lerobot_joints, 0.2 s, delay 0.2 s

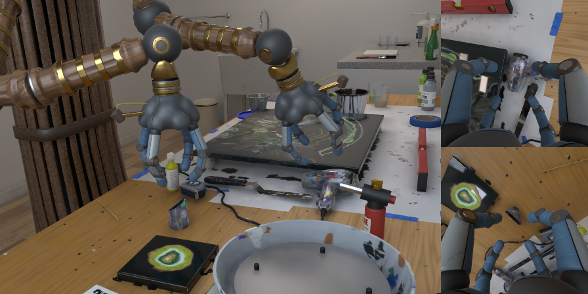R joints 79 40 -93 113 42 -106 -62, 548 -349 135, 0 0 -100, -2 100 0, 78, tips 0 -49 179, 49 0 179, 0 49 179, -49 0 179. L joints -56 60 70 48 -79 -70 161, 816 -80 142, 30 34 -89, 81 -59 5, 102, tips 0 61 179, 60 0 179, 0 -60 179, -60 0 179. Torso joints 463. Camera 1054 -1112 479, -43 85 -31, 90 43 -5
{"right_j1.pos": 79.1, "right_j2.pos": 40.3, "right_j3.pos": -93.1, "right_j4.pos": 113.4, "right_j5.pos": 42.0, "right_j6.pos": -105.8, "right_j7.pos": -62.4, "right_grip.pos": 40, "right_thumb_x.pos": 0.0, "right_thumb_y.pos": -48.6, "right_thumb_z.pos": 178.6, "right_index_x.pos": 48.9, "right_index_y.pos": 0.0, "right_index_z.pos": 179.1, "right_middle_x.pos": 0.0, "right_middle_y.pos": 48.9, "right_middle_z.pos": 179.1, "right_ring_x.pos": -48.9, "right_ring_y.pos": 0.0, "right_ring_z.pos": 179.1, "left_j1.pos": -55.9, "left_j2.pos": 59.6, "left_j3.pos": 69.7, "left_j4.pos": 48.3, "left_j5.pos": -79.2, "left_j6.pos": -70.5, "left_j7.pos": 161.2, "left_grip.pos": 52, "left_thumb_x.pos": 0.0, "left_thumb_y.pos": 60.9, "left_thumb_z.pos": 179.1, "left_index_x.pos": 60.4, "left_index_y.pos": 0.0, "left_index_z.pos": 179.1, "left_middle_x.pos": 0.0, "left_middle_y.pos": -60.5, "left_middle_z.pos": 179.1, "left_ring_x.pos": -60.5, "left_ring_y.pos": 0.0, "left_ring_z.pos": 179.1, "t1.pos": 463.4}

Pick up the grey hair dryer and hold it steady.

{"right_j1.pos": 78.6, "right_j2.pos": 40.5, "right_j3.pos": -92.1, "right_j4.pos": 114.0, "right_j5.pos": 42.5, "right_j6.pos": -106.8, "right_j7.pos": -62.0, "right_grip.pos": 40, "right_thumb_x.pos": 0.0, "right_thumb_y.pos": -48.9, "right_thumb_z.pos": 178.7, "right_index_x.pos": 48.9, "right_index_y.pos": 0.0, "right_index_z.pos": 178.3, "right_middle_x.pos": 0.0, "right_middle_y.pos": 48.9, "right_middle_z.pos": 178.3, "right_ring_x.pos": -48.9, "right_ring_y.pos": 0.0, "right_ring_z.pos": 178.3, "left_j1.pos": -56.5, "left_j2.pos": 59.9, "left_j3.pos": 69.9, "left_j4.pos": 49.7, "left_j5.pos": -79.1, "left_j6.pos": -71.0, "left_j7.pos": 160.2, "left_grip.pos": 52, "left_thumb_x.pos": 0.0, "left_thumb_y.pos": 61.2, "left_thumb_z.pos": 179.1, "left_index_x.pos": 60.8, "left_index_y.pos": 0.0, "left_index_z.pos": 179.1, "left_middle_x.pos": 0.0, "left_middle_y.pos": -60.9, "left_middle_z.pos": 179.1, "left_ring_x.pos": -60.9, "left_ring_y.pos": 0.0, "left_ring_z.pos": 179.1, "t1.pos": 430.1}
